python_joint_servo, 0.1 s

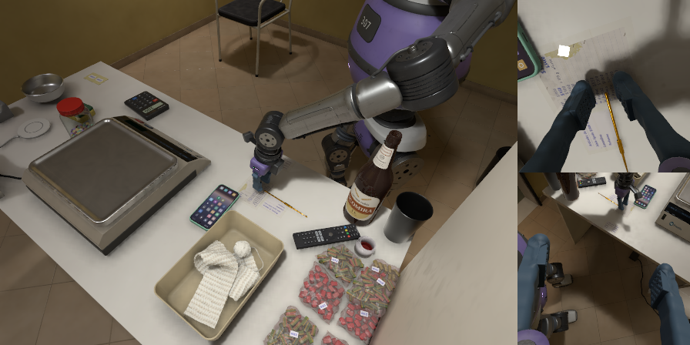R joints 75 46 -42 131 -79 76 20, 355 -74 1249, 15 73 -66, 92 -35 -18, 100. L joints 80 43 -121 73 -83 46 -17, 540 338 790, 7 -9 -99, -73 -69 0, 20. Torso joints 314. Camera 662 895 1483, -13 -64 -75, -99 17 3
right.servo_j([1.305, 0.795, -0.741, 2.280, -1.373, 1.327, 0.346])
right.gripper.move(0.100)
left.servo_j([1.391, 0.742, -2.107, 1.273, -1.457, 0.797, -0.299])
left.gripper.move(0.020)
torso.move(0.314)

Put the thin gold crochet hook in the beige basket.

right.servo_j([1.306, 0.794, -0.741, 2.281, -1.374, 1.327, 0.347])
left.servo_j([1.394, 0.789, -2.116, 1.313, -1.474, 0.784, -0.303])
